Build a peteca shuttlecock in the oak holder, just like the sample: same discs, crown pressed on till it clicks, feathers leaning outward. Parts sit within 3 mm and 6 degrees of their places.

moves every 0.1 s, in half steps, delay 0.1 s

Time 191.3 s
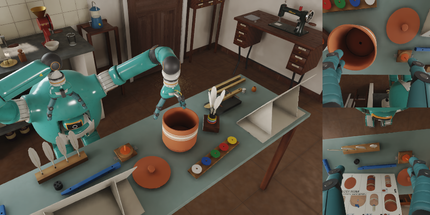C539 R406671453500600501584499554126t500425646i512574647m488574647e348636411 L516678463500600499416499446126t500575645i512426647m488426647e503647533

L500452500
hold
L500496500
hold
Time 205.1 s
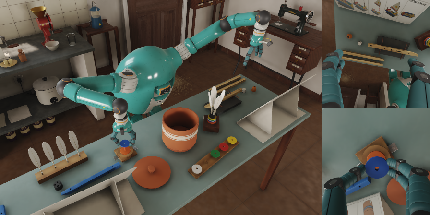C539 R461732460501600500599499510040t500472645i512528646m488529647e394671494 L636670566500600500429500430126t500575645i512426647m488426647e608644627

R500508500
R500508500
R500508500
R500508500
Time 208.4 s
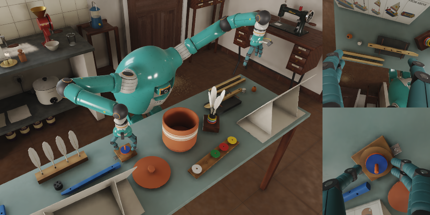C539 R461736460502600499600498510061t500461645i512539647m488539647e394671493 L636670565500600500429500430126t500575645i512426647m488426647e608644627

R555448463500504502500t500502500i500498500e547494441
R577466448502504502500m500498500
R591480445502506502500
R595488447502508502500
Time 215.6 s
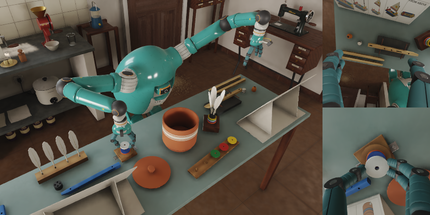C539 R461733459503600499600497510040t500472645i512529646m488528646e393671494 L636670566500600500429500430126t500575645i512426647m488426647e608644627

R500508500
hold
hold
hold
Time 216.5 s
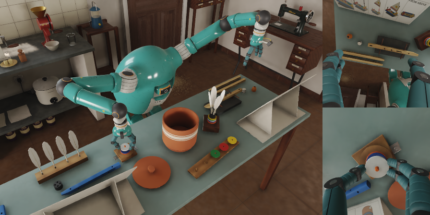C539 R461738459503600499600497509040t500472645i512529646m488528646e393670494 L636670566500600500429500430126t500575645i512426647m488426647e608644627

R500512500
hold
hold
hold
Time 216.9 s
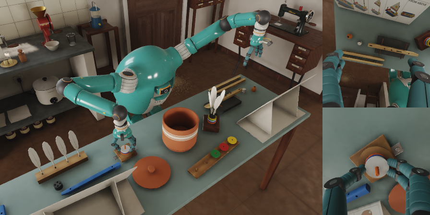C539 R461740459503600499600497509040t500472645i512529646m488528646e394670494 L636670566500600500429500430126t500575645i512426647m488426647e608644627

Rt500505499i500496499m500496499
Rt500501500i500499500m500499500
Rt500498500i500502500m500502500
Rt500497500i500503500m500503500
Rt500496500i500504500m500504500
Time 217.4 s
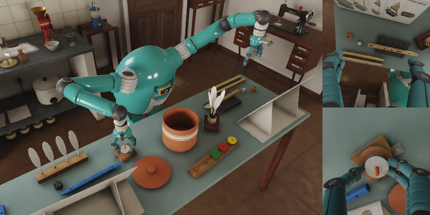C539 R461740459503600499600497509043t500470645i512530646m488529647e394670494 L636670566500600500429500430126t500575645i512426647m488426647e608644627

hold
Ri500501500m500503500
hold
Rt500499500
Ri500501500
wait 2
R500474500t500496500i500504500m500504500
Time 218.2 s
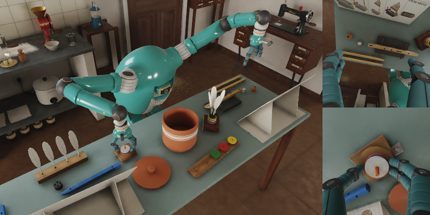C539 R461740459503600499600497509050t500466645i512533646m488533646e394670494 L636670566500600500429500430126t500575645i512426647m488426647e608644627

R506448497
R525438490e516506476
R550442481502502502500
R578456470504506502500
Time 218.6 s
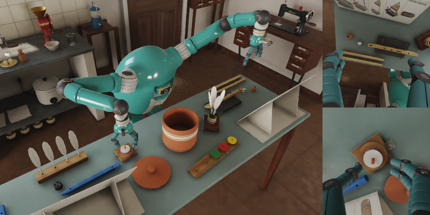C539 R465730458503600499600497509057t500463645i512536646m488537646e395670492 L636670566500600500429500430126t500575645i512426647m488426647e608644627

R595474465504508504500
R603486466504508504500
R606488470502508502500
R604490472502510500500
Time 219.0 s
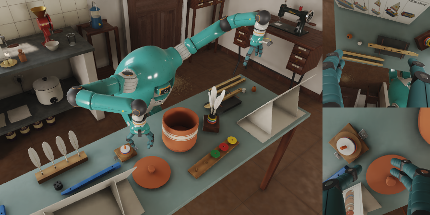C539 R483724452500600502600500505058t500462645i512537646m488537646e412669475 L636670565500600500429500430126t500575645i512426647m488426647e608644627

R606492474504512500500
R606494478504512500500e602496458
R607496480502512500500
R609498483502514500500
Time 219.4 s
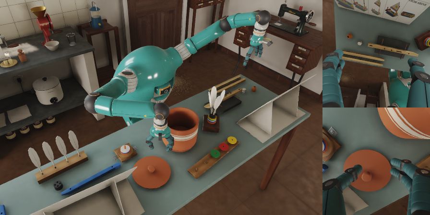C539 R506722446500600505600501496058t500462645i512537646m488537646e434669463 L636670565500600500429500430126t500575645i512426647m488426647e608644627

R607502488504516500500
R608504494502516500500
R608506500500516500500
R607508508498516500500
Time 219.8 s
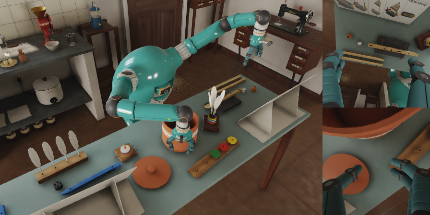C539 R533722443499600508599502483058t500462645i512537646m488537646e458670458 L636670565500600500429500430126t500575645i512426647m488426647e608644627

R606510514496516500500e606500514
R607514522496514500500
R603516528494514499500
R602522534492516499500
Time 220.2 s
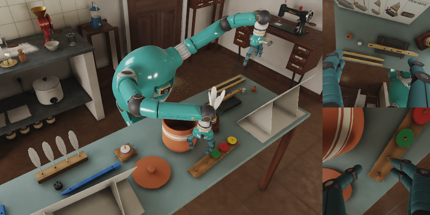C539 R553724446499600506596503473058t500462645i512537646m488537646e482671461 L636670566500600500429500430126t500575645i512426647m488426647e608643627

R596526537492516499500
R569534529494510501500
R542540518496506500500
R519526508
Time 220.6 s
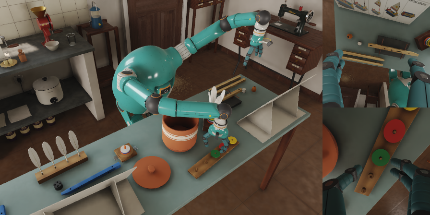C539 R573730453499600501593501464058t500462645i512537646m488537646e500675469 L636670566500600500429500430126t500575645i512426647m488426647e608644627

R506510501
hold
hold
hold
R500514498500502498500e498496498
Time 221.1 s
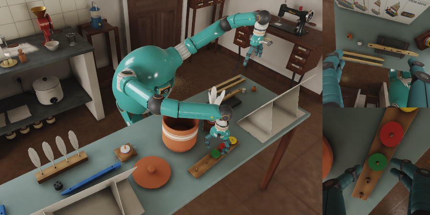C539 R575733454499600500593501462058t500462645i512537646m488537646e503677470 L636670566500600500429500430126t500575645i512426647m488426647e608644627

R500530498e496504496
R500536498t500504500i500497501m500497500e495518494
R500534498t500502500m500498500e498518496
R502518500t500504500i500497500m500497500
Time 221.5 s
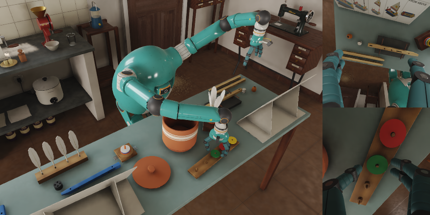C539 R575739454500600500592500461057t500463645i512537646m488537646e502679469 L636670566500600500429500430126t500575645i512426647m488426647e608644627

R502504502498500498500t500500501i500499500m500499500
Rt500499500
R500500498500500500500t500504500i500496500m500496500
Rt500506500i500495500m500495500
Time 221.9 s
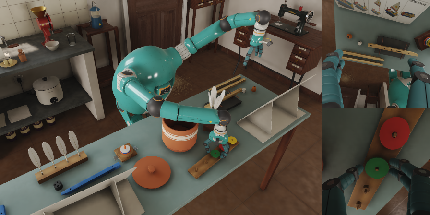C539 R576741454501600499592499461053t500465646i512534647m488535647e502680469 L636670566500600500429500430126t500575645i512426647m488426647e608644627

Ri500495500m500495500
Rt500505500i500495500m500495500
Ri500495500m500495500
Rt500502499i500499500m500499500
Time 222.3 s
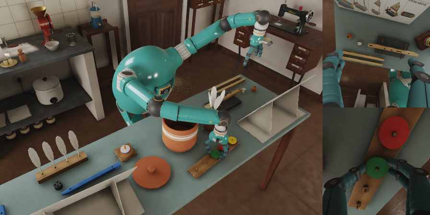C539 R576741454501600500592499461043t500470646i512529647m488530647e502680469 L636670566500600500429500430126t500575645i512426647m488426647e608644627

Rt500506498i500497499m500497499
Rt500510497i500495498m500495498
Rt500511497i500493498m500492498
Ri500493498
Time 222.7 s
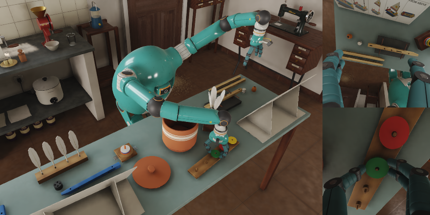C539 R576741454501600500592499461041t500471645i512529646m488530646e502680469 L636670566500600500429500430126t500575645i512426647m488426647e608644627

hold
Ri500493499
hold
R500496500
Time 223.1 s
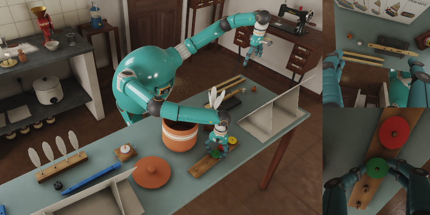C539 R576741454501600500592499461040t500472645i512528646m488529646e502680469 L636670566500600500429500430126t500575645i512426647m488426647e608644627

R498480500
R492460497
R469448489502496500500
R442446480506492499500
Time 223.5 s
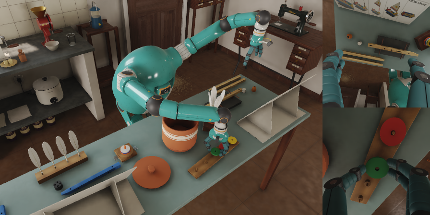C539 R574735453501600500592499462040t500472645i512528646m488530646e501678469 L636670566500600500429500430126t500575645i512426647m488426647e608644627

R419458472508490499500
R405472469510488499500
R398480468510488499500e405486471
R399480470508490499500
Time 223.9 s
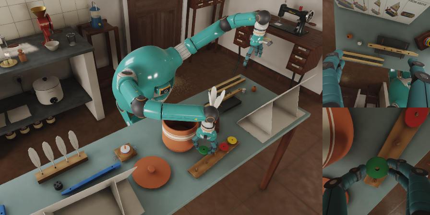C539 R558728448501600505595500468040t500472645i512528646m488530646e485674462 L636670565500600500429500430126t500575645i512426647m488426647e608644627

R397480474506490499500
R396486482504490500500
R395492496500492500500
R393498510498494500500
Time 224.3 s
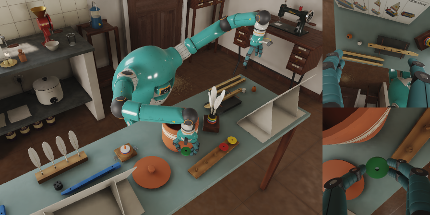C539 R533724443502600509597500477040t500472645i512528646m488530646e463671458 L636670565500600500429500430126t500575645i512426647m488426647e608644627

R395500520496492500500
R398500524496490500500
R396502524496490500500
R396502524496488500500
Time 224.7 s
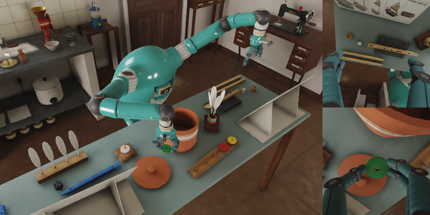C539 R510724447502600506599499483040t500472645i512528646m488529646e439671461 L636670566500600500429500430126t500575645i512426647m488426647e608644627

R396502526496488502500
R396500528496488502500
R396500528496488502500
R396502528498488502500e414502567
